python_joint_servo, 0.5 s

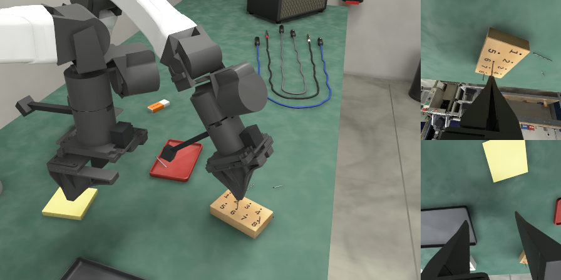R joints 52 32 65 84 92 46, 270 13 114, 2 -3 -100, -10 99 -3, 75. L joints 22 25 92 31 97 11, 498 132 58, 53 -9 -84, 16 99 -1, 1. Camera 632 -357 523, -29 77 -57, 93 36 1
right.servo_j([0.912, 0.553, 1.140, 1.460, 1.607, 0.809])
right.gripper.move(0.075)
left.servo_j([0.391, 0.433, 1.603, 0.549, 1.687, 0.198])
left.gripper.move(0.001)

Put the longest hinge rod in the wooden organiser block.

left.servo_j([0.394, 0.416, 1.621, 0.548, 1.696, 0.197])
left.gripper.move(0.000)
